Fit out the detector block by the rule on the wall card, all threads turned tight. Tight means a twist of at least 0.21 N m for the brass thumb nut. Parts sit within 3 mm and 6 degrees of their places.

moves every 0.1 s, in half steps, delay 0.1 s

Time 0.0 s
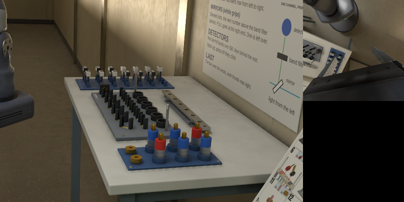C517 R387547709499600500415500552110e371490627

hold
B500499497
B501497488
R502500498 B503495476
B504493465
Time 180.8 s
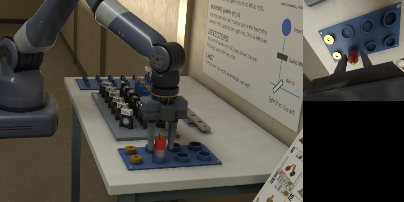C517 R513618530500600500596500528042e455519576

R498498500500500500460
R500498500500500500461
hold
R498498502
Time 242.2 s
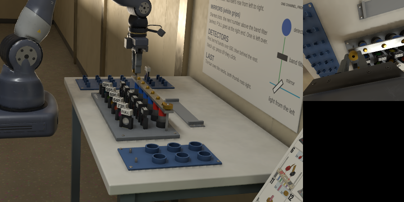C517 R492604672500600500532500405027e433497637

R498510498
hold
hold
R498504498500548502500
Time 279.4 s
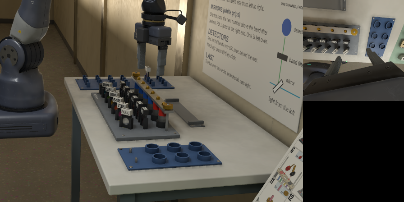C517 R504580577500600500561500420080e430495607

done
